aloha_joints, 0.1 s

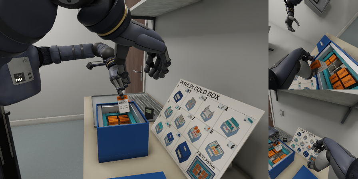R joints 93 35 -44 34 100 -89 -29, 685 -310 370, -5 47 -88, 78 57 26, 44, tips 15 17 124, 21 76 125, 4 76 125, -13 76 121, -27 79 109. L joints 98 33 -95 100 79 -36 0, 585 -18 218, 35 -13 -93, -31 92 -25, 10, tips 15 -30 124, 16 -65 125, 6 -45 63, -10 -42 56, -22 -42 51. Torso joints 711. Base. Camera 724 -670 435, -12 95 -27, 99 13 2
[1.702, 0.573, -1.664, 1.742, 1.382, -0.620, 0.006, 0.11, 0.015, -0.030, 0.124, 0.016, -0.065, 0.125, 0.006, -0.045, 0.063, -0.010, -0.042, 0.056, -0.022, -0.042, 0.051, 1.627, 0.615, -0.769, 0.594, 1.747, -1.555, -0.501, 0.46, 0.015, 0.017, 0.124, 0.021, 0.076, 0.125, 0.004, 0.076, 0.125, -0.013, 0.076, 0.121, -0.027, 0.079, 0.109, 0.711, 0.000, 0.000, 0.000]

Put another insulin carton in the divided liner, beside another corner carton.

[1.651, 0.538, -1.681, 1.730, 1.259, -0.591, 0.090, 0.00, 0.016, -0.039, 0.122, 0.017, -0.056, 0.123, 0.006, -0.044, 0.063, -0.011, -0.043, 0.056, -0.022, -0.042, 0.051, 1.626, 0.616, -0.768, 0.597, 1.748, -1.555, -0.499, 0.45, 0.015, 0.018, 0.124, 0.021, 0.076, 0.125, 0.004, 0.076, 0.125, -0.012, 0.077, 0.121, -0.027, 0.079, 0.109, 0.711, 0.000, 0.000, 0.000]
